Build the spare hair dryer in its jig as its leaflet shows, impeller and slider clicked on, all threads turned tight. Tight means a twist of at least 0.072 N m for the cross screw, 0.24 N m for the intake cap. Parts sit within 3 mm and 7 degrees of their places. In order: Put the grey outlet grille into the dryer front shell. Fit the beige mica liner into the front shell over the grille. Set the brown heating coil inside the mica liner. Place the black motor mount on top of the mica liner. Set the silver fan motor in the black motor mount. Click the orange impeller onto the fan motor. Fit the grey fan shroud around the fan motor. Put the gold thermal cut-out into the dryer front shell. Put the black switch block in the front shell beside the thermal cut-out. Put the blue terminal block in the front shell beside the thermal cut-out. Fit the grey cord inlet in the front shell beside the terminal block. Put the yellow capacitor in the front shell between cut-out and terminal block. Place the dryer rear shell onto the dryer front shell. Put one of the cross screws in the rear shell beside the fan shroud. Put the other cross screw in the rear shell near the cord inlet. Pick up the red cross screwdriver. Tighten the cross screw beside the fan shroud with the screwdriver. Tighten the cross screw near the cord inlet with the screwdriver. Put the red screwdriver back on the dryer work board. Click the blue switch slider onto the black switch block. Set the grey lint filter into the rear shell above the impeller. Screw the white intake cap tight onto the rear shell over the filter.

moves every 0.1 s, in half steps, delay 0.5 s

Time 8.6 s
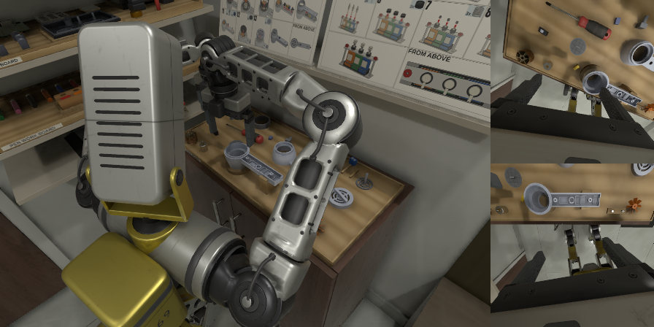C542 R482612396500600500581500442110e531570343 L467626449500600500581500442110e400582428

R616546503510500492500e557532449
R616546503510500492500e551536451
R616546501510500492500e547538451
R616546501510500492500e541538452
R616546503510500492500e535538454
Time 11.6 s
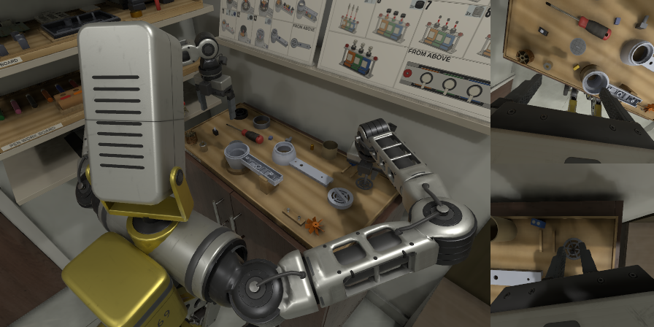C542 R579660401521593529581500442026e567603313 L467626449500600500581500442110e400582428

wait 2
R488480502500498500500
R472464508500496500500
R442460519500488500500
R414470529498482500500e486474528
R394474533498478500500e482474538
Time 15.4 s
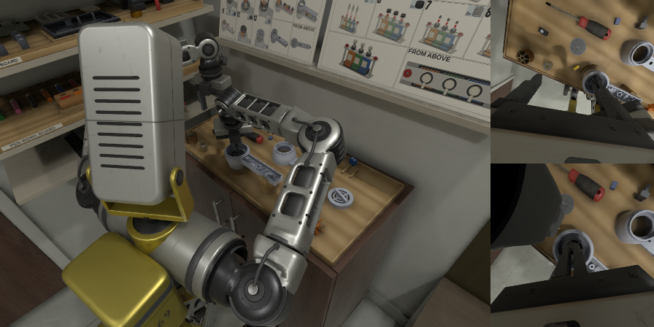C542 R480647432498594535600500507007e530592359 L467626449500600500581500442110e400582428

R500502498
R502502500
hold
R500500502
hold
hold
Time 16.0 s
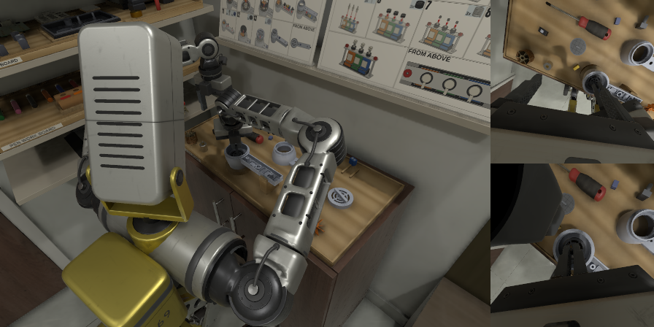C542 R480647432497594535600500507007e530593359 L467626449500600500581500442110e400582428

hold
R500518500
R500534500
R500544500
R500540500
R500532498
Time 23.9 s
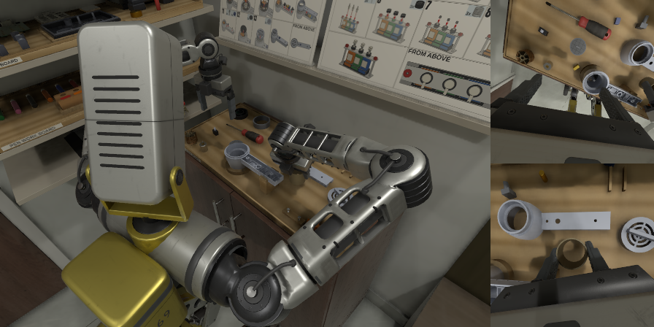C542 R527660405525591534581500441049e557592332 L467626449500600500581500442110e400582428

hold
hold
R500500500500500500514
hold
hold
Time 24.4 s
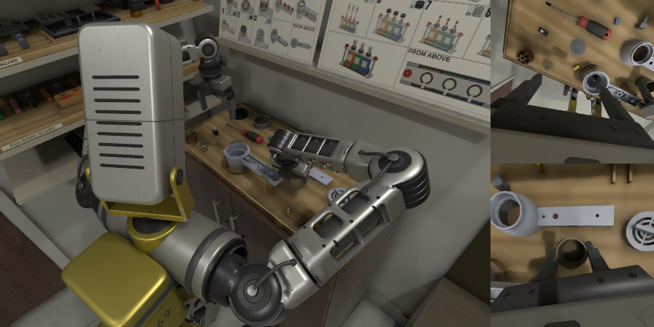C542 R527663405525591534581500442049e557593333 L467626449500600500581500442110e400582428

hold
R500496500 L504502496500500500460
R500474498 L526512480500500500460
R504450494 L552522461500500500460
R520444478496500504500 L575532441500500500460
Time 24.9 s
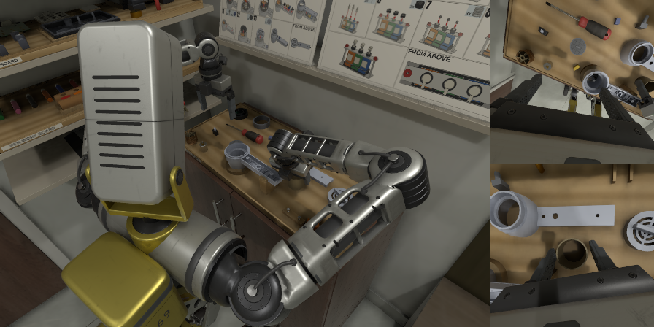C542 R527663405525591534581500441063e557593333 L467626449500600500581500442110e400582428

R536452456490500508500 L591540431500500500460e574496493
R555468431486500510500 L597542427500500500482e586496489
R567480413482500512500 L597542425e590502485
R573484407480500514500 L597542425e592508481
R573486405480500514500 L597542427e596514473
R575486405480500512500 L597542427e598518467
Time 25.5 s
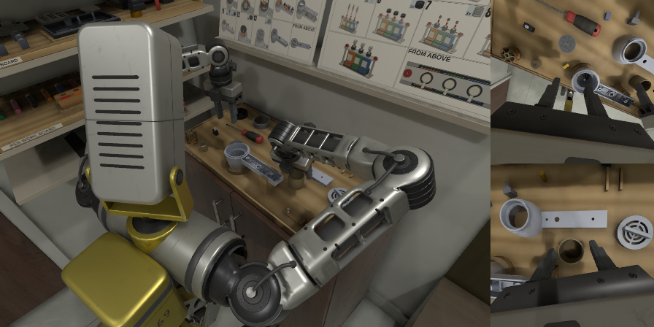C542 R530653402523592532581500441063e559589325 L480631440500600500582500442021e411582427

R575486405480500512500 L595540427e596522461
R573484405480500512500 L587536435e586524457
R569484409480500512500 L573532445e572526459
R557488427484500510500 L550522461e548520469
R541492448488502508500 L530512478e528512480
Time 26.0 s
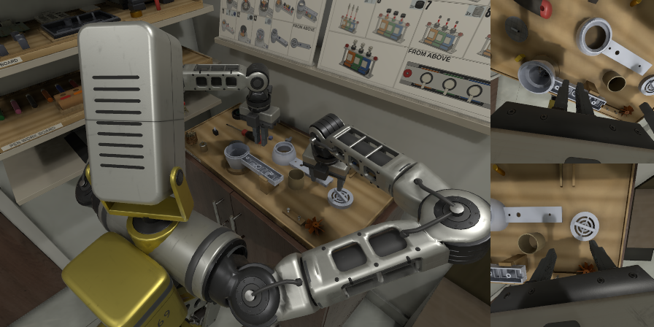C542 R548648379512598517581500442063e566594299 L506642420500600500582500442014e437584421

R522496472492502504500 L516506490
L508504496
R502500500 L502502498
hold
hold
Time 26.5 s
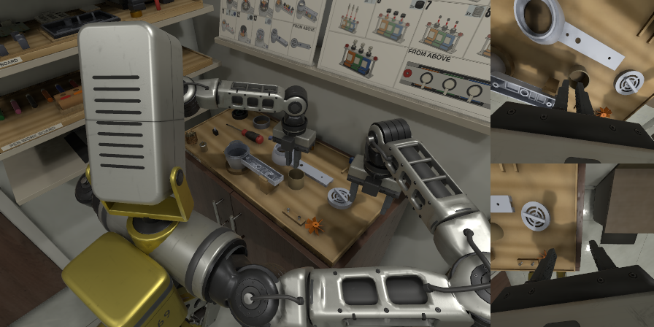C542 R565644357501600503581501442063e566599283 L525650406500600500582500442014e454590412

hold
L500526500
L498550498
L498552500
L500536500
L500522500
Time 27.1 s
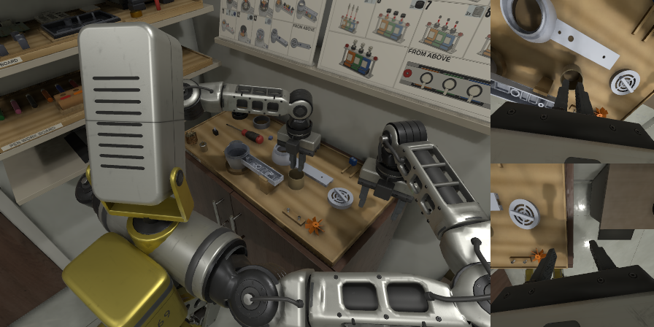C542 R567644354500600500581500441063e566599283 L526651405500600500582500442014e455590411

L500512500500502500514
L500504500
L500500500500500500500
hold
hold
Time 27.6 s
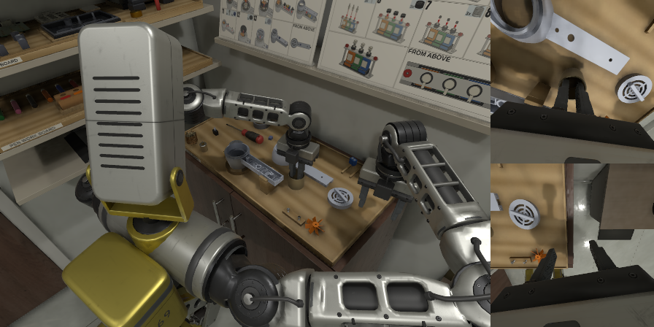C542 R567644354500600500581500441063e566599283 L526661404500600500582500442014e455595413

hold
L494472502e492478498
L488440506
L478418512
L470414516
L470432518
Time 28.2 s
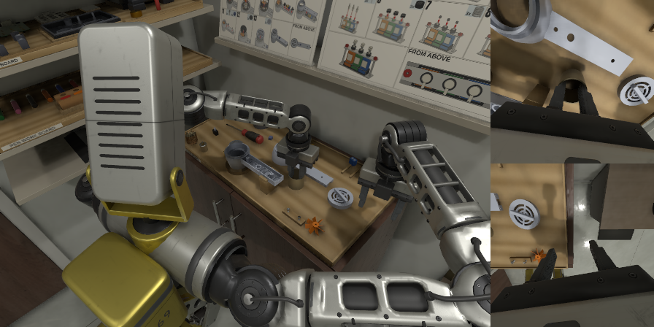C542 R567644354500600500581500441063e566599283 L526662404500600500581500442024e455596413

L470456518
L454478527e454478521
L432488539e432478533
L413494551e414484541
L401496557e402492543
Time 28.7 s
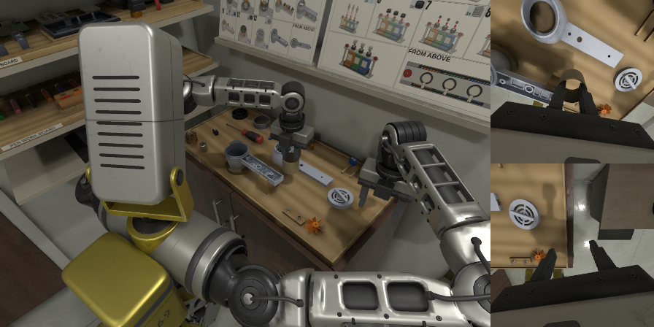C542 R567644354500600500581500441063e566599283 L520643408501600500581500442024e448586414

L397498559e396498537
L399500557e400504529
L415506549e416508521
L434516537
L460524522
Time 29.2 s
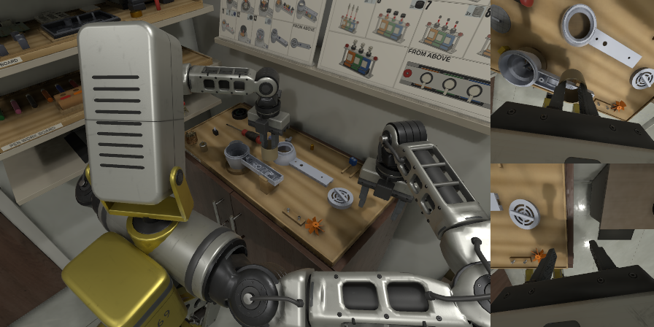C542 R567644355500600500581500441063e566599283 L501640419501600500581500442024e429581423

L482528510
L494522504
L498516502
L500510500
L500508500
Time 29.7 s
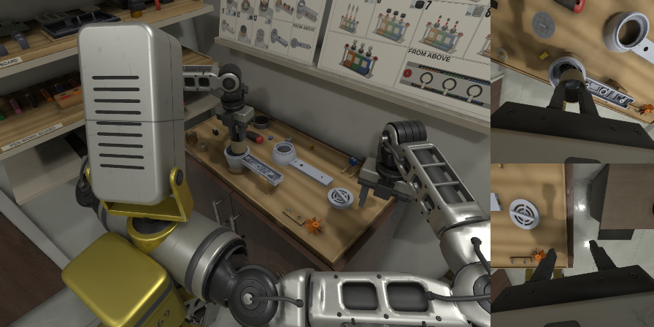C542 R567643355500600500581500441063e566599283 L481643430501600500581500442024e409584429

hold
hold
hold
L500506500
L502512500
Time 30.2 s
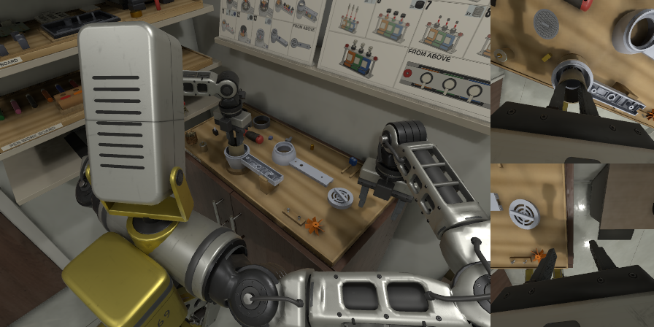C542 R567644354500600500581500441063e566599283 L480647430500600500581500442024e408586430

L502512500
L502508500
hold
L498502500
hold
hold
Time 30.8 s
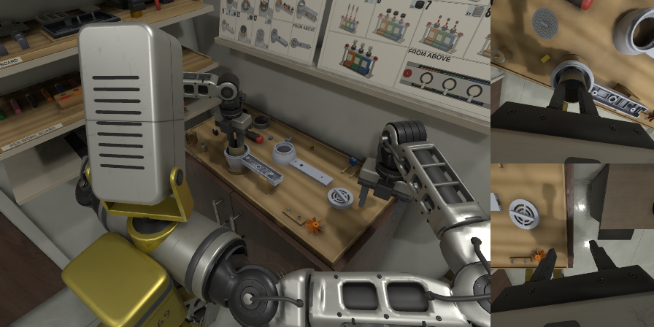C542 R567644355500600500581500441063e566599283 L481649431500600500581500442024e409587430

L500500500
hold
hold
L500502500
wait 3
L500516500
L500532500
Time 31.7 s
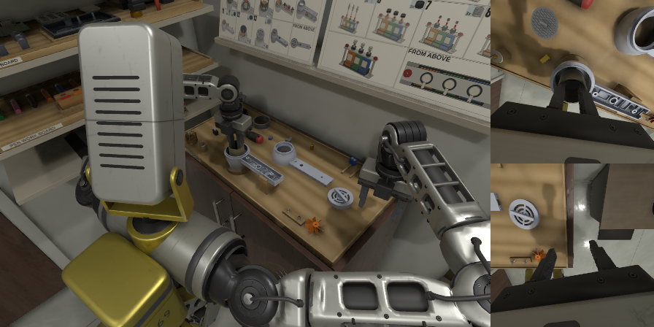C542 R567644354500600500581500441063e566599283 L480650430500600500581500442024e409587430

L500540500
L500538500e504508504
L500530500
L500520500
L500514500
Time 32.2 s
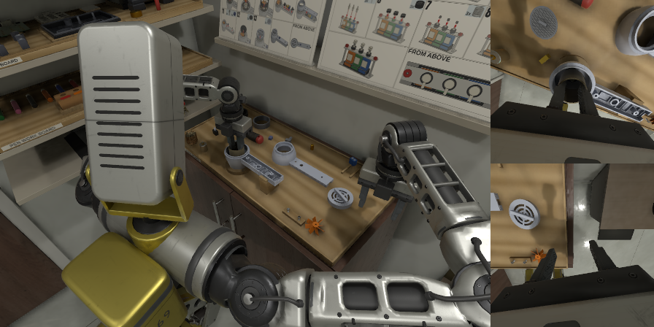C542 R567644354500600500581500441063e566599283 L480653430500600500581500442024e409588431

L500508500
hold
hold
L500500500500500500490
hold
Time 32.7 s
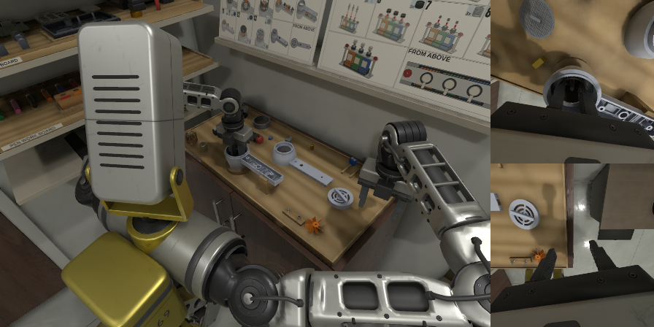C542 R567644355500600500581500441063e566599283 L480660431500600500581500442024e410591432

hold
hold
L500494500
L500462500
L500430500
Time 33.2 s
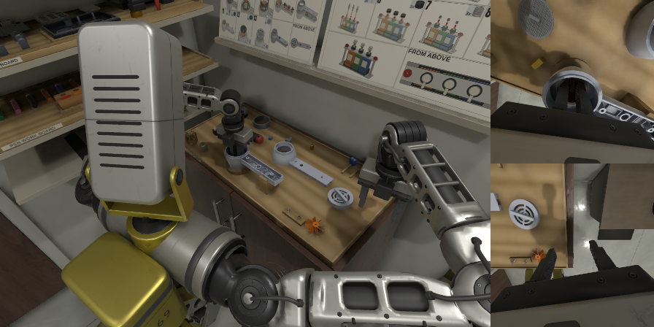C542 R567644354500600500581500441063e566599283 L480661431500600500581500442014e410591432

L500420500
L500430500e498470486
L500458500
L500486500
hold
hold
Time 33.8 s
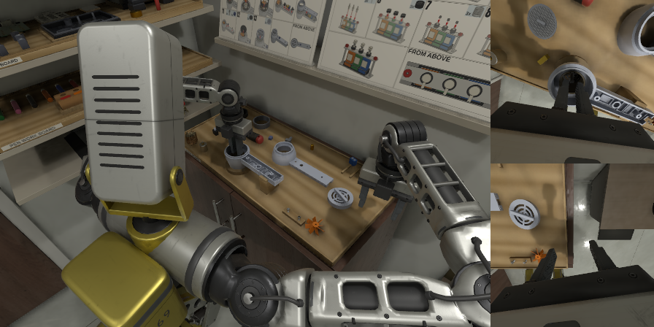C542 R567643354500600500581500441063e566599283 L480649430500600500581500442014e409587430

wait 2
B495500502
B483500508
B467500515
B456499519
B454499520
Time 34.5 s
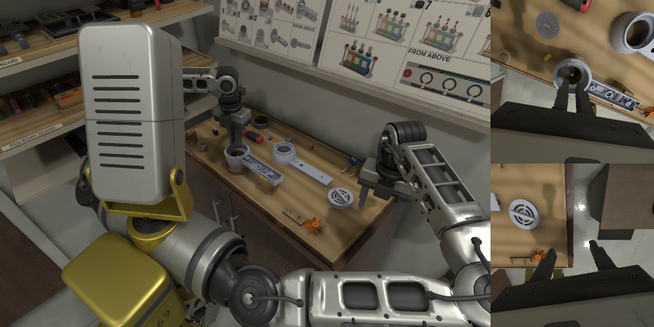C542 R567644354500600500581500441063e566599283 L480643431500600500581500442014e408584429

B463499517
B480500510
hold
hold
hold
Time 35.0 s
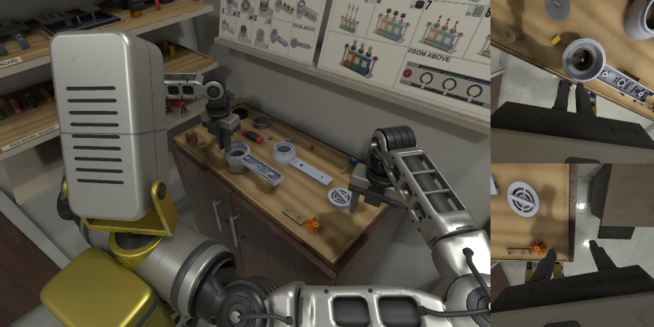C542 R557643348500600500584500445063e559599276 L467643420500600500584500445014e393584413

hold
hold
L498502506500500500540
L486506530500500500540
L471512560500500500529
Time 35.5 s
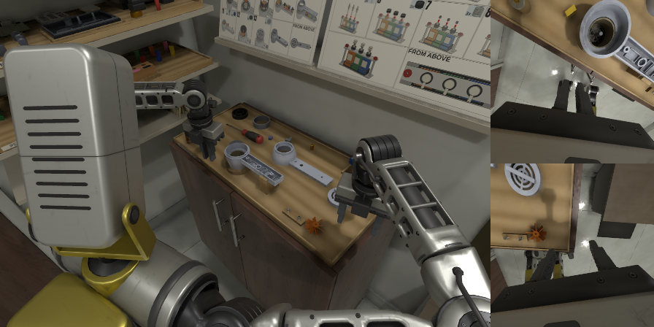C542 R552644345500600500585500447063e557599274 L461644415500600500585500448014e389584408

L457518590
L449520607e474524508
L445522613
L445522615
L445524615
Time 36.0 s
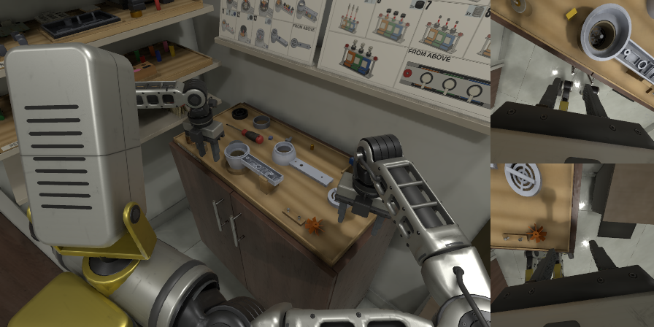C542 R552644345500600500585500447063e557599274 L459644419500600500585500447058e386586409

L447522613
L453520601e524522510
L461516584
L473514558
L486512534
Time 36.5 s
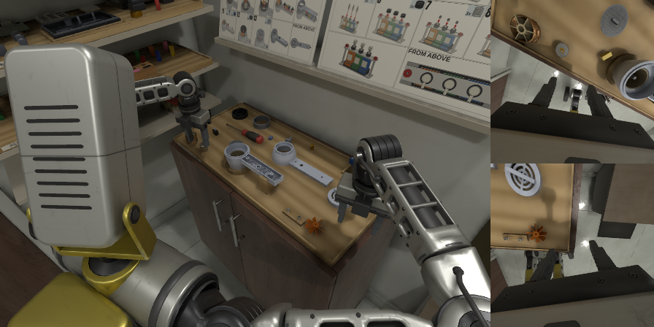C542 R552644345500600500585500447063e557599274 L445650448500600500585500447058e382594412

L496508516
L500506504
hold
hold
hold
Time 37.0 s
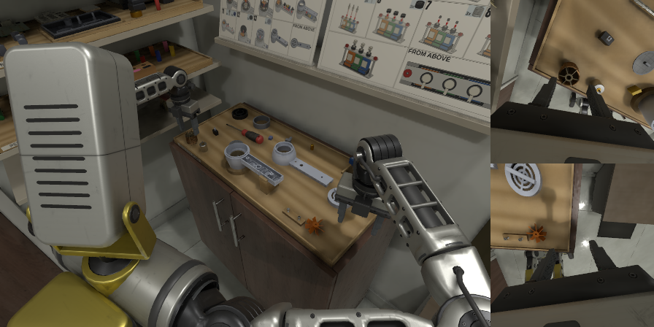C542 R552644345500600500585500447063e557599273 L434655469500600499585500448058e388600414

hold
L502508502
L504516502
L502516500
L500510500
L500504500
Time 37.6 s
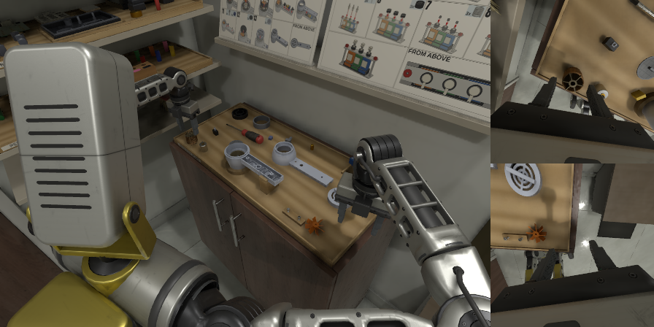C542 R552644345500600500585500447063e557599273 L434656470500600500585500447058e389600414

hold
L500500500500500500477
L500500500
hold
hold
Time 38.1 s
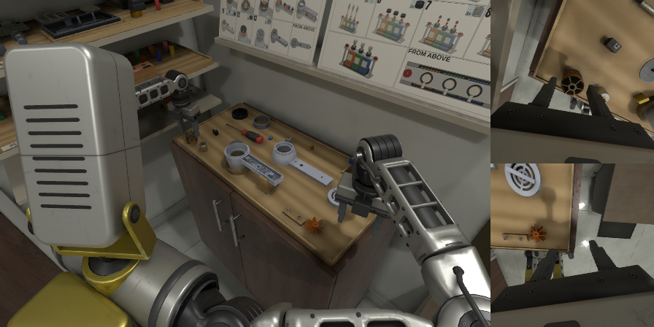C542 R552644345500600500585500447063e557599274 L434659471500600500585500447058e389602414

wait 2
L506480492
L516456486
L528434476
L540428466e516460488
L550438455e518462488
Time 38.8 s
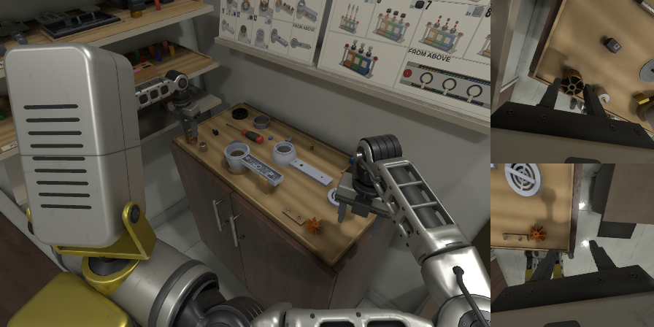C542 R552644345500600500585500447063e557599274 L434659471500600500585500447044e389602414

L559454449e522470488
L573466437e528474490
L585468425e538476488
L593470419e546476485
L593476421e554480483
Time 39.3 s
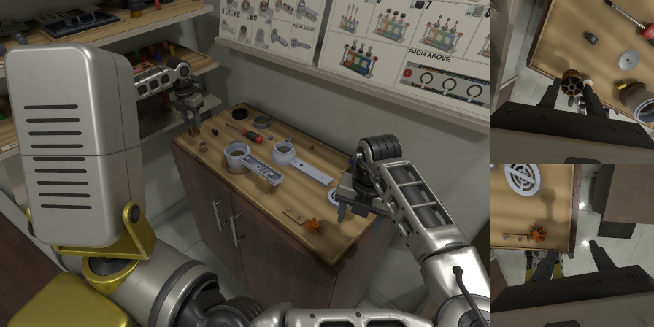C542 R552644345500600500585500447063e557599274 L442644463500600500585500448044e392594412

L591484423e556484481
L585494427e556490481
L565512443
L544530462
L522536480
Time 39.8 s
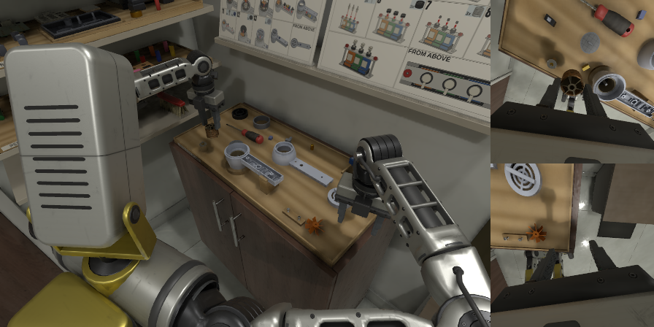C542 R552643345500600500585500447063e557599274 L465635444500600500585500447044e403587409

L510530492
L502522498
L500514502
L498508502
L500506500
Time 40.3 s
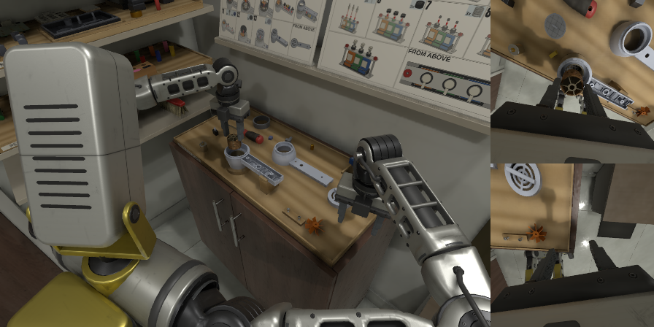C542 R552644345500600500585500447063e557599274 L480639431500600500585500448044e413588406

L500504500
hold
hold
L498510500
L498518502
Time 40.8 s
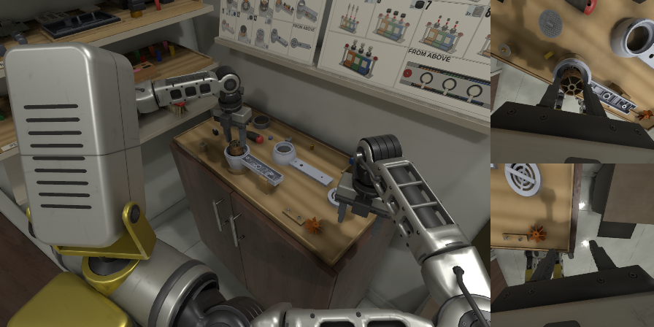C542 R552644345500600500585500447063e557599274 L481643431500600500585500448044e412589407

L498518502
L500512500
hold
hold
L502506500
hold
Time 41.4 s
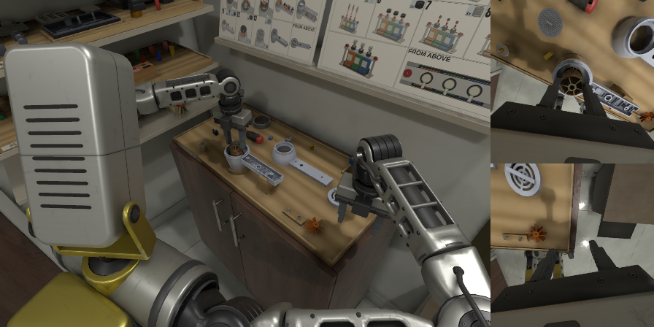C542 R552644345500600500585500447063e557599273 L480646431500600500585500448044e412591408

hold
L500502500
L500498500
hold
L502498500
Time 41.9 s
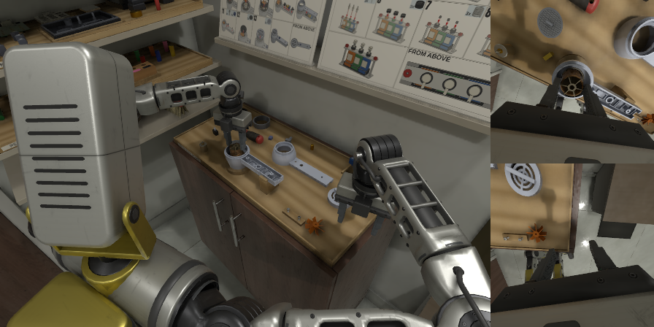C542 R552643345500600500585500447063e557599273 L480647431500600501585501448044e412591408

L502502500
L502506500
L500506500
hold
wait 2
L500518500e500502500
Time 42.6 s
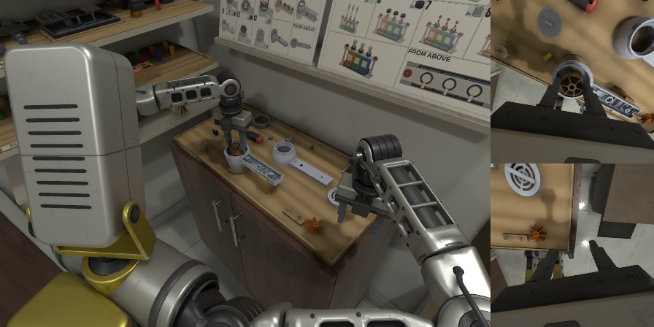C542 R552644345500600500585500447063e557599273 L481647431500600500585500447044e412591408

L500536500e500508502
L500538500
L500528500
L500516500
L500508500
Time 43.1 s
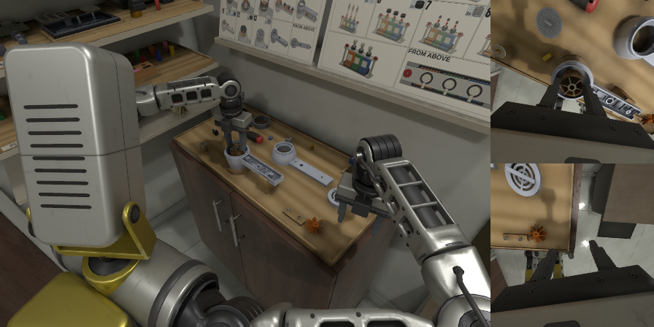C542 R552644345500600500585500447063e557599274 L480649431500600500585500448044e412592408

L500504500
hold
hold
L500502500500500500510
L500502500500500500504
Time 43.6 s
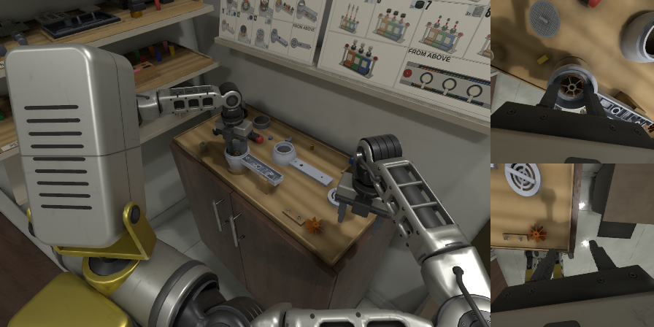C542 R552643345500600500585500447063e557599274 L481655431500600500585500447044e412594409

hold
hold
hold
hold
L500488500
L500462500
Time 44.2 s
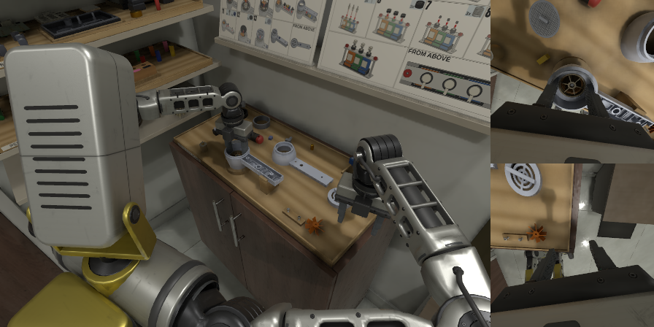C542 R552643345500600500585500447063e557599274 L481655431500600500585500447048e412594409

L500444500
L500444500
L500460500
hold
L500496500
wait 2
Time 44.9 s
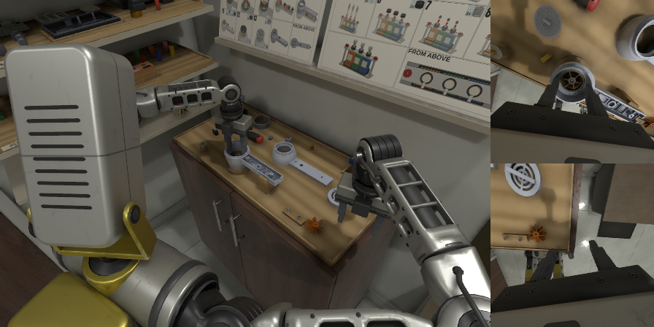C542 R552644345500600500585500447063e557599274 L480647431500600500585500447048e412591408

hold
B502500499
B510500496
B525500490
B540499484
B546499482
B542499484
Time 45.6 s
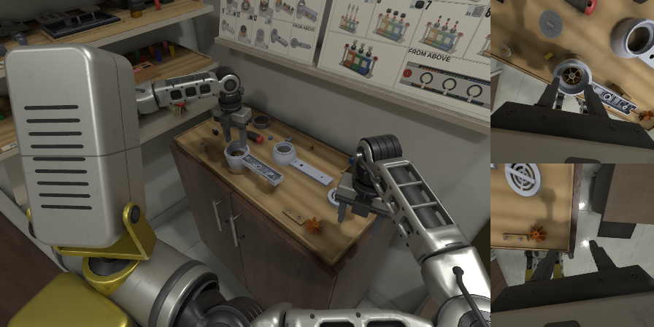C542 R552643345500600500585500447063e557599274 L481643431500600500585500447048e413590407

B529500488
B512500495
hold
hold
hold
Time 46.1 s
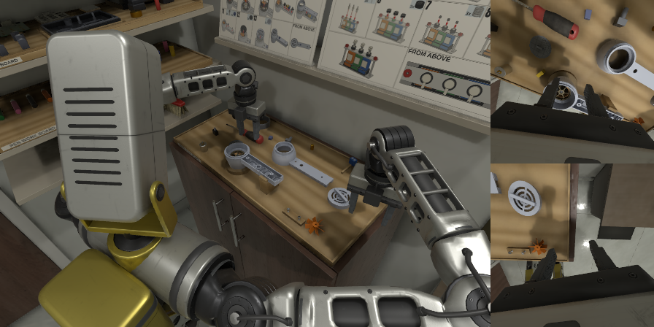C542 R563644353500600500582500443063e565599283 L496644443500600500583500443048e428590424

hold
hold
L498500504500500500538
L490506528504500496500
L481514556510500494500
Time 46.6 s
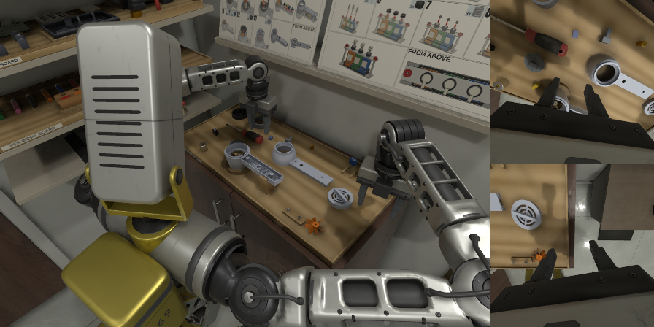C542 R566643356500600500582500442063e567599284 L500643446500600500582500442048e431590426

L473520582514500490500
L467522598516500488500
L463524608518500488500e464518516
L463526608518500488500e470518514
L463524608518500488500
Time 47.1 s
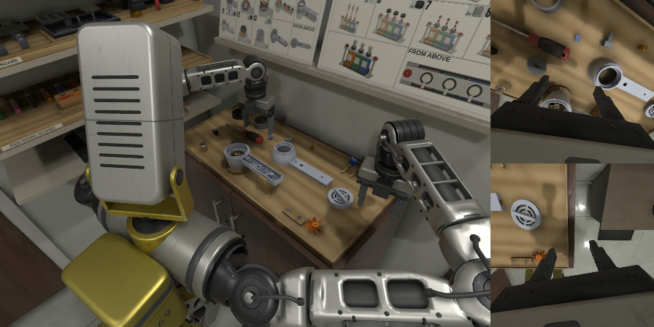C542 R566644356500600500582500442063e567599284 L498645452502600503582500442086e428591428

L463522608518500488500
L463524608518500488500
L465522604518500488500
L471518588516500488500
L477514570514500490500
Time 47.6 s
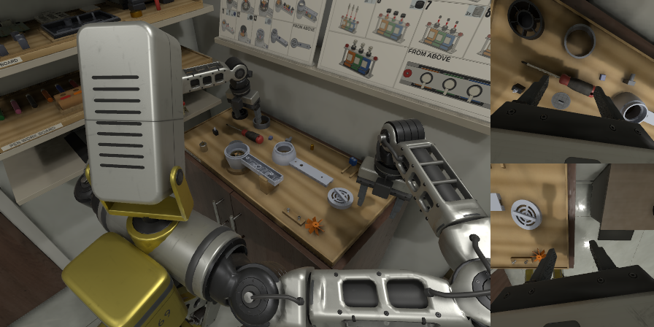C542 R566643356500600500582500442063e567599284 L489651480513597519582500442086e420597432

L487510548510498494500
L492506528
L496502514502500498500
L498500508502500498500
hold
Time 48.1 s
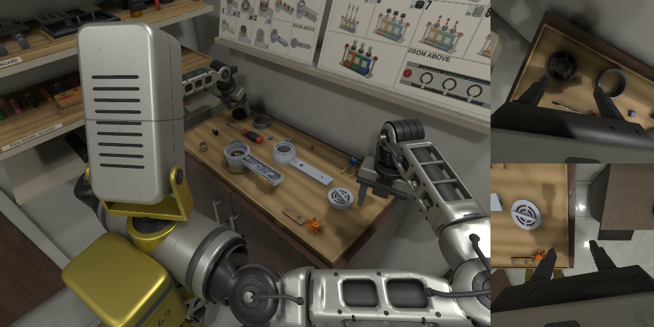C542 R566644356500600500582500442063e567599284 L480657505523592532582500442086e418606435

hold
hold
L500500500
L500504502
L506520508
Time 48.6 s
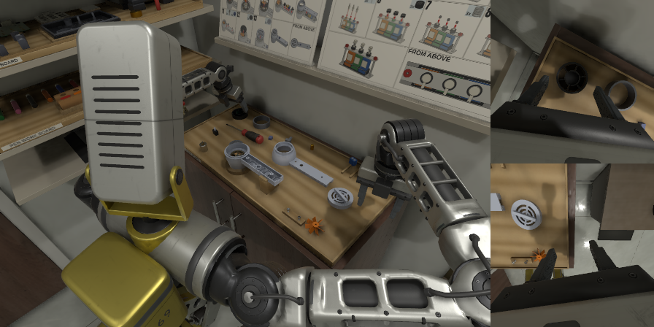C542 R566644356500600500582500442063e567599284 L479657509525590535582500443086e419607435

L512536514
L512536514
L506526510
L504514506
L502508504
L502504502
hold
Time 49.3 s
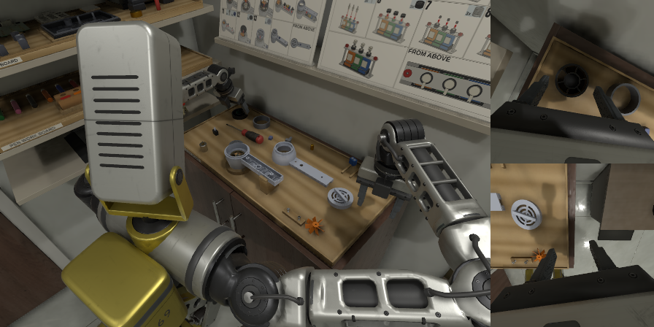C542 R566644356500600500582500442063e567599284 L480663511525591535582500443086e425612434

hold
L500500500500500500477
hold
hold
hold
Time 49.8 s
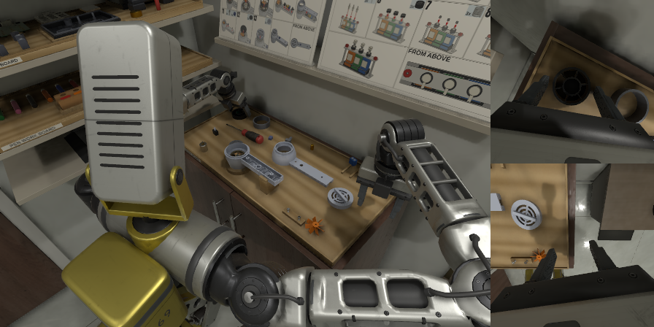C542 R566644356500600500582500442063e567599284 L481665512525590535582500443086e428614433

hold
L500500500500500500492
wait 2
L496484492500496500500
L490470482500492500500e452458509
L482468466500486500500e434448511
L477478450500480500500
L473480440500474500500
